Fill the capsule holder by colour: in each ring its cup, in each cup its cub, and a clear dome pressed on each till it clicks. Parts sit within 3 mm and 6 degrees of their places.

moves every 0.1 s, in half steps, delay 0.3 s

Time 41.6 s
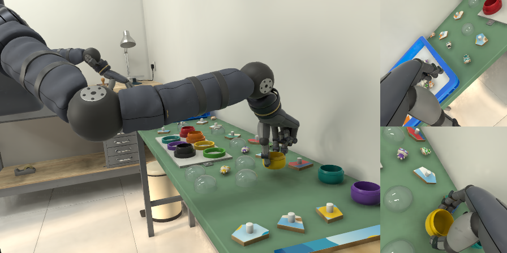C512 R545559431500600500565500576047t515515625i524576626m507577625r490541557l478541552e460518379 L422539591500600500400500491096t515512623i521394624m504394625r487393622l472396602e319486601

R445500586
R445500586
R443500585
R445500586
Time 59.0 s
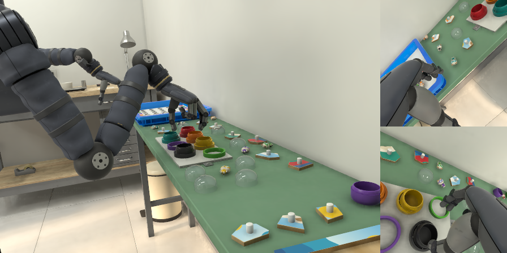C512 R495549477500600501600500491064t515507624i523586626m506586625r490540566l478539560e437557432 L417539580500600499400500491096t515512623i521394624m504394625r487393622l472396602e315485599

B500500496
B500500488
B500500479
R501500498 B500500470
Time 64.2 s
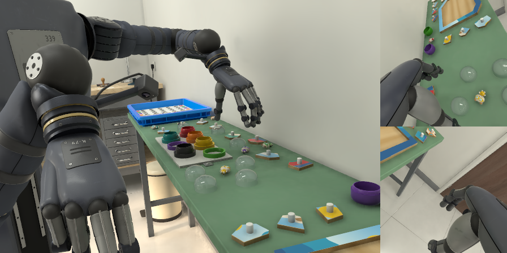C512 R481549328500600500547500412064t515507624i523586626m506586625r490540566l478539560e412557352 L524539450499600500438500579096t515512623i521394624m504394625r487393622l472396602e484485545

B500500579
B500500581
R500500500 B500500582
B500500581
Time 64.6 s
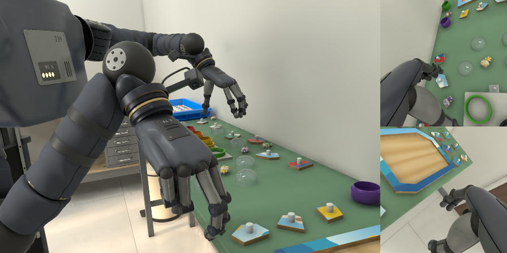C512 R503549350500600500566500425064t515507624i523586626m506586625r490540566l478539560e430557357 L517539478499600500422500562096t515512623i521394624m504394625r487393622l472396602e457485562

B500500578
B500500574
B500500569
B500500564
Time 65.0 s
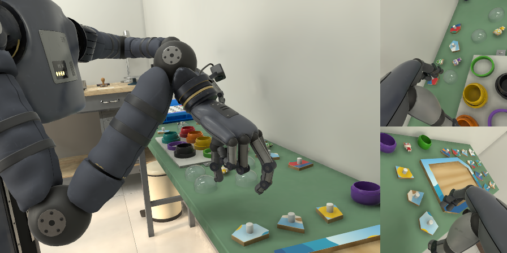C512 R521549378500600500582500443064t515507624i523586626m506586625r490540566l478539560e448556368 L503539506499600499409500542096t515512623i521394624m504394625r487393622l472396602e424485573

B500500557
B500500549
B500500540
R500500497 B500500531
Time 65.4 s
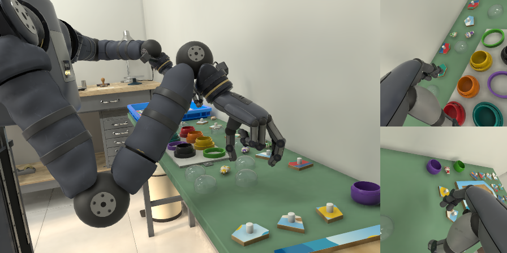C512 R529549403500600500592500460064t515507624i523586626m506586625r490540566l478539560e460556379 L487539525500600499403500523096t515512623i521394624m504394625r487393622l472396602e397485576

L501500498 B500500521
R500500497 B500500511
R500500497 L502500497
hold
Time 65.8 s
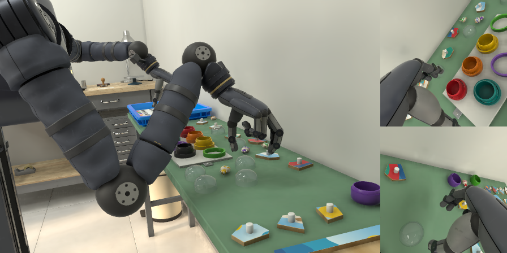C512 R532549416500600500595500469064t515507624i523586626m506586625r490540566l478539560e465557385 L478539534500600499401500514096t515512623i521394624m504394625r487393622l472396602e383485575

hold
hold
hold
R512500494500502500500 L507500508
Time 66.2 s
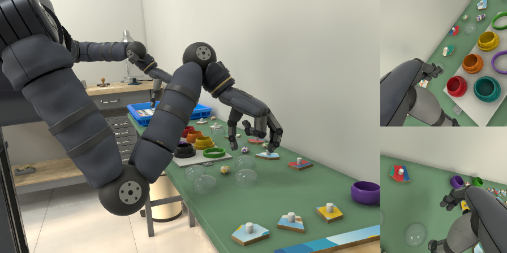C512 R532549417500600500595500470064t515507624i523586626m506586625r490540566l478539560e465557386 L478539534500600499401500513096t515512623i521394624m504394625r487393622l472396602e383485575

R526502485500506500500 L516500519
R548506473500512500500 L527498533
R567508465500516500500 L536498542501500498500
R580508458500518500500 L529498537
R584508456500518500500 L521500526
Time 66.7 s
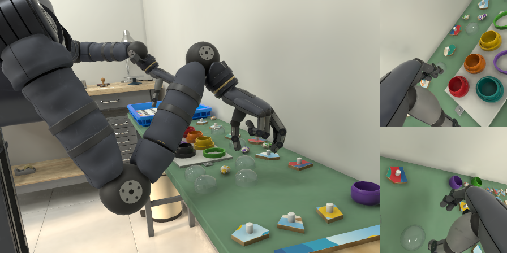C512 R536549415500600500594500467064t515507624i523586626m506586625r490540566l478539560e468555385 L480539537500600499401500513096t515512623i521394624m504394625r487393622l472396602e384486576

R584508456498518499500 L509500512
R584508456498518499500
R584506456500520497500
R584506456500520497500 L500500500
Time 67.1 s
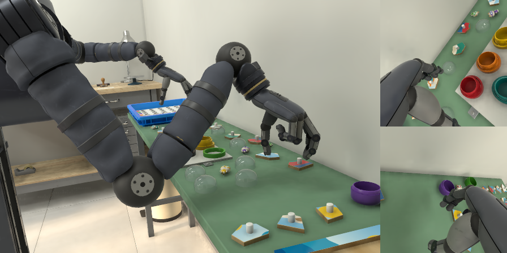C512 R553551406499600500589501455064t515507624i523586626m506586625r490540566l478539560e476551385 L486539544500600500401500513096t515512623i521394624m504394625r487393622l472396602e387487576

R581508456498518499500
R574508458500516500500
R557504468501514498500
R537502481500510497500
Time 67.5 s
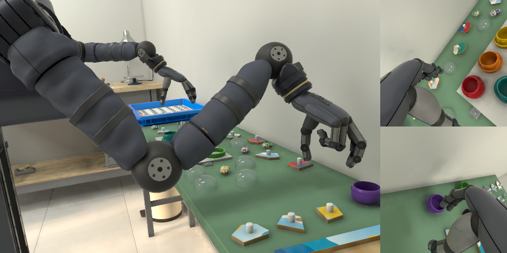C512 R570553396500600500582500442064t515507624i523586626m506586625r490540566l478539560e486543385 L486539544500600500401500513096t515512623i521394624m504394625r487393622l472396602e387487576

R516500492
R504500498
hold
hold
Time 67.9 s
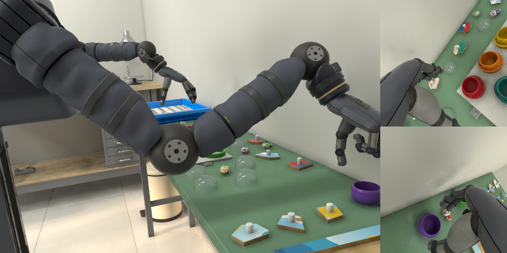C512 R581554390500600500576500435064t515507624i523586626m506586625r490540566l478539560e491538386 L486539544500600500401500513096t515512623i521394624m504394625r487393622l472396602e387487576

R498514499
R498530499
R500546500
R501554498
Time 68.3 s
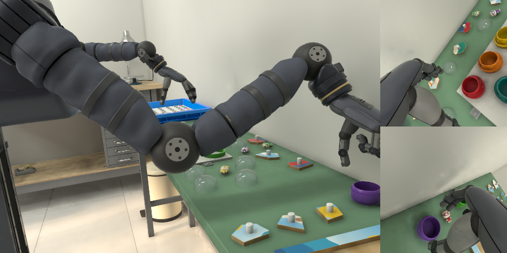C512 R581555390500600500576500435064t515507624i523586626m506586625r490540566l478539560e490538386 L486539544500600500401500513096t515512623i521394624m504394625r487393622l472396602e387487576

R500546500
R500528500
hold
hold
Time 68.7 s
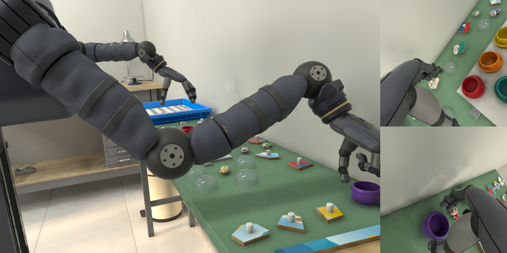C512 R581565390500600500576500435064t515507624i523586626m506586625r490540566l478539560e488541386 L486539544500600500401500513096t515512623i521394624m504394625r487393622l472396602e387487576

Rt500504500i500497500m500496500
R500500500t500505500m500495500
Rt500505500i500497500m500495500
Rt500504500i500496500m500495500
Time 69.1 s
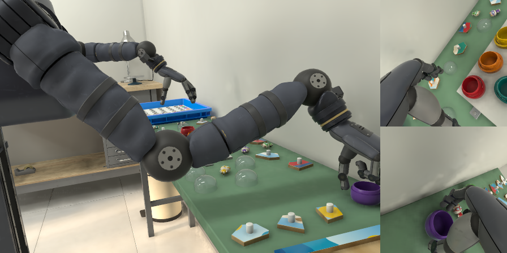C512 R581567390500600500576500435063t515508624i523585626m506586625r490540566l478539560e487542386 L486539544500600500401500513096t515512623i521394624m504394625r487393622l472396602e387487576

Rt500504500i500496500m500495500
Rt500504500i500495500m500495500
Rt500499500i500495500m500501500
Ri500495500m500501500
